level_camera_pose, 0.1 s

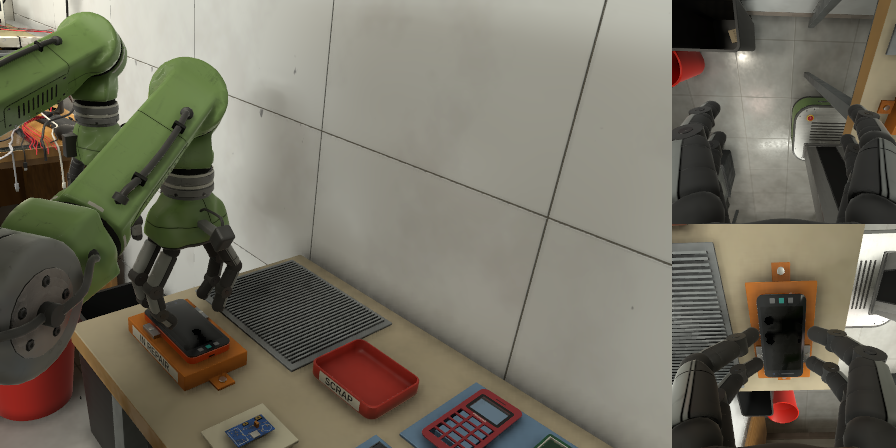R -146 393 617, 0 100 0, -74 0 -68, 49, tips 18 -32 146, 18 32 146, -18 32 146, -18 -32 146. L -322 379 818, 0 100 0, 68 0 -73, 126, tips 18 74 147, 18 -74 147, -18 -74 147, -18 74 147. Base. Camera 1205, 4 40 92, 99 -10 0
R463598404500600500426500432049t500500500i500500500m500500500r500500500 L419595455500600500568500427126t500500500i500500500m500500500r500500500 B500500500

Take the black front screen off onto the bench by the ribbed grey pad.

R463603406500600500426500432051t500499501i500502500m500502500r500498500
